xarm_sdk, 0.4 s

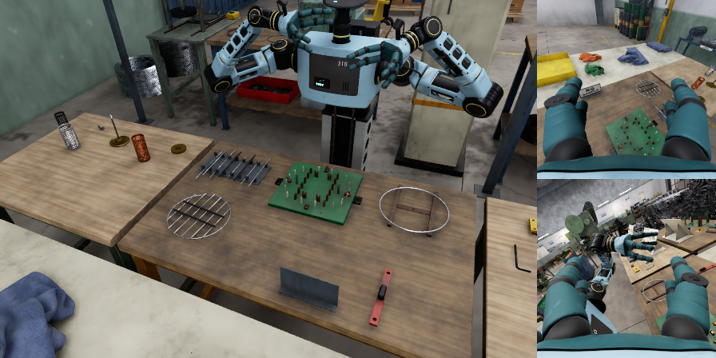R 290 4 523, 13 99 -7, 90 -15 -40, 112, tips 19 -66 131, 19 66 131, -19 66 131, -19 -66 131. L 391 196 462, 82 -49 -29, -49 -87 8, 112, tips 19 66 131, 19 -66 131, -19 -66 131, -19 66 131. Base. Camera 1389 443 871, -68 -40 -61, -47 88 -6
right.set_servo_cartesian([289.6, 4.3, 523.4, -100.1, -65.9, 1.6])
right.set_gripper_position(850)
right.move_thumb(18.6, -65.8, 131.2)
right.move_index(18.6, 65.7, 131.2)
right.move_middle(-18.6, 65.7, 131.2)
right.move_ring(-18.6, -65.7, 131.2)
left.set_servo_cartesian([391.3, 196.1, 462.5, 165.4, -72.4, -15.4])
left.set_gripper_position(850)
left.move_thumb(18.6, 66.1, 131.0)
left.move_index(18.6, -66.1, 131.0)
left.move_middle(-18.6, -66.1, 131.0)
left.move_ring(-18.6, 66.2, 131.0)
base.move(0.0, 0.0, 0.0)

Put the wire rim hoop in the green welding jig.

right.set_servo_cartesian([288.2, 5.5, 523.7, -100.1, -65.9, 1.6])
left.set_servo_cartesian([389.9, 197.4, 462.6, 165.6, -72.5, -15.6])
base.move(-46.9, 85.5, 4.8)
